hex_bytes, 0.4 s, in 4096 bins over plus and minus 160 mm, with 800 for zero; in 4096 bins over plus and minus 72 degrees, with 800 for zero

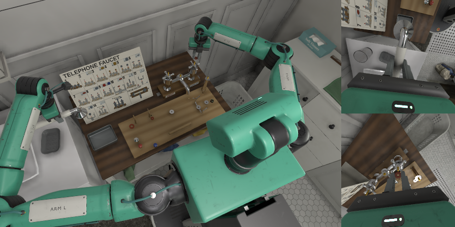R 206 911 851, 0 100 -1, 100 0 -2, 17. L -405 798 387, 0 100 0, 49 0 -87, 23. Base. Camera 1141, 6 88 46, 100 -7 0

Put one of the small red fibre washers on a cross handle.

8067FC945800800800FFF800800800800800800FFF800800800
